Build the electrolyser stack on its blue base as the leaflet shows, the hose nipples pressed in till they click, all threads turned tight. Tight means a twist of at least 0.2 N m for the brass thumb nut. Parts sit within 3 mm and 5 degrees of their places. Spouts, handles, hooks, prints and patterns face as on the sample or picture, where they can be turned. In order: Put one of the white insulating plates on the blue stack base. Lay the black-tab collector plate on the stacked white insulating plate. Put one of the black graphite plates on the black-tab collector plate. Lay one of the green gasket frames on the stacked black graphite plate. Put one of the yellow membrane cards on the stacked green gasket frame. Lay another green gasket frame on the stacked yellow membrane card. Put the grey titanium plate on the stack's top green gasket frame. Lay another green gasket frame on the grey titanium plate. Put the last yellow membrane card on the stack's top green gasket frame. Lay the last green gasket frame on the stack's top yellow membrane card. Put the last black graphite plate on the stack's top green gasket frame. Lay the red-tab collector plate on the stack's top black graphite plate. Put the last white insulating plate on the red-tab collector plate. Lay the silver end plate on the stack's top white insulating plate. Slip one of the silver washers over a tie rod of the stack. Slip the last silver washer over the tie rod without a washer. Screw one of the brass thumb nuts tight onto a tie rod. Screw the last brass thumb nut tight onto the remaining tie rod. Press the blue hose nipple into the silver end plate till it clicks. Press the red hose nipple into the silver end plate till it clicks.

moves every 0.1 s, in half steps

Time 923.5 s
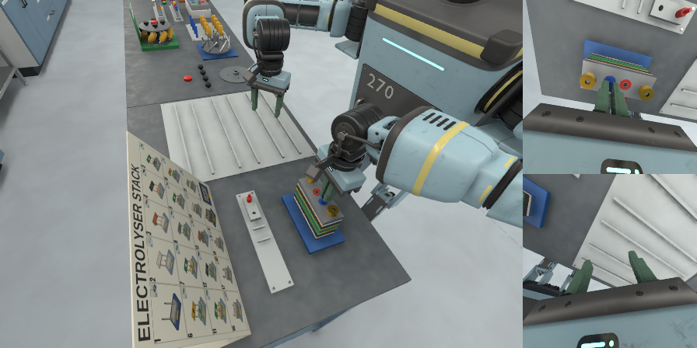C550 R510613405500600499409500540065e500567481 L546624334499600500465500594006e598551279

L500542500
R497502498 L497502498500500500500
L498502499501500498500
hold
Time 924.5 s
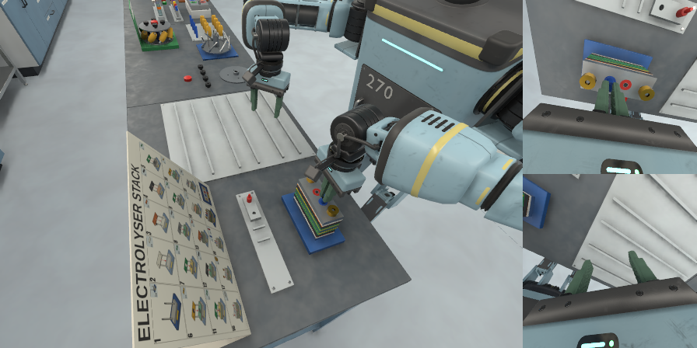C550 R510614405500600499409500540065e500567481 L546624334500600500465500594006e598552279

hold
hold
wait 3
L500500500
hold
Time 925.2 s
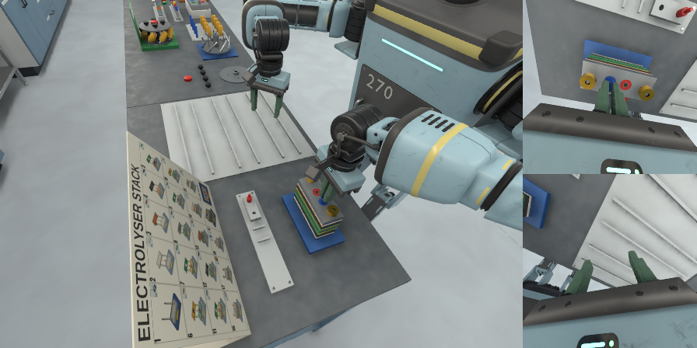C550 R510613404500600499409500540065e500567481 L546624334500600501465499594006e599552279

hold
hold
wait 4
L500500500500500500510
hold
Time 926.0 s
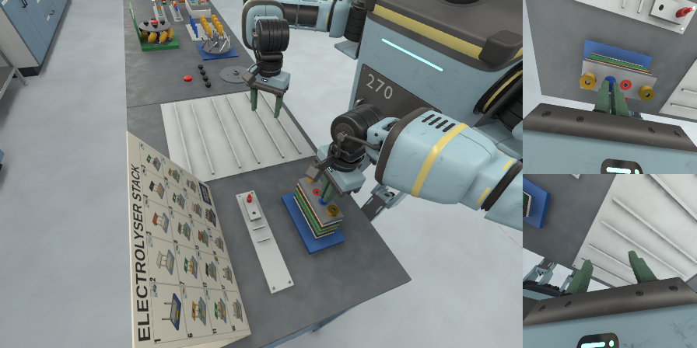C550 R510614405500600499409500540065e500567481 L546624334500600501465499594010e599552279

hold
hold
L500498500
L499482502
L494466503
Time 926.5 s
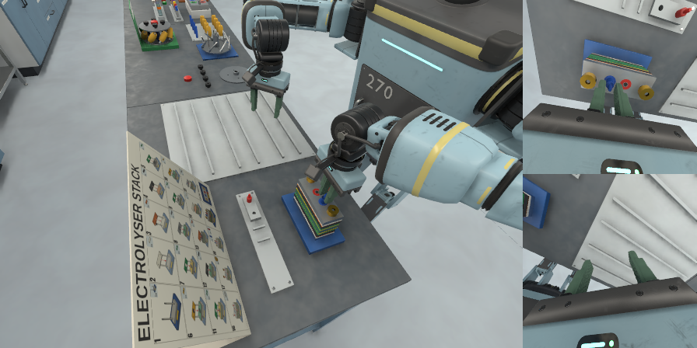C550 R510614405500600499409500540065e500567481 L546622334500600501465499594016e599551279

L468462511
L437468521
L410482531
L399496534
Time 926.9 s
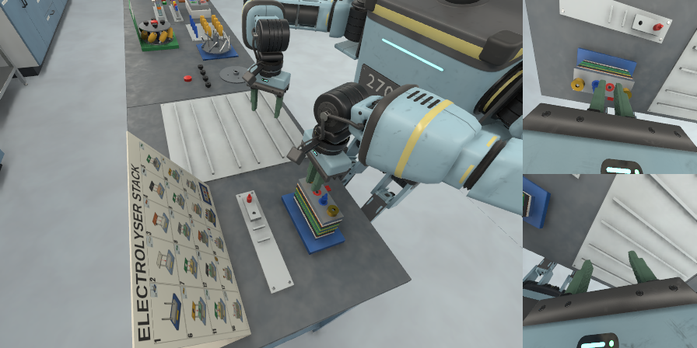C550 R510614405500600499409500540065e500567481 L534616338500600501465499594016e590549285

L397506535500498500500e426506568
L398512536
L405532533
L414552529
